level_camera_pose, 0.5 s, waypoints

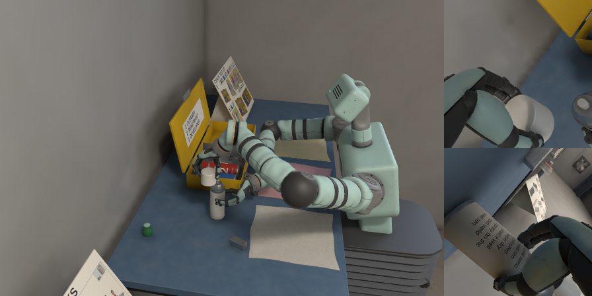R 6 858 1177, -99 10 5, -5 1 -100, 45, tips 13 12 104, 17 70 105, 4 70 106. L -33 731 1128, 0 100 -1, 92 0 -39, 43, tips 12 -7 105, 18 -62 105, 3 -63 105. Base. Camera 946, 1 49 87, 100 -2 0
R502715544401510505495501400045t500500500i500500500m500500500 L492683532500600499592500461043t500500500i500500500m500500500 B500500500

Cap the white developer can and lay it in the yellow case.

R502715544401510505495501400031t504533490i500478496m500488497 L500685543500600499590500457028t502486499i500510498m501504500
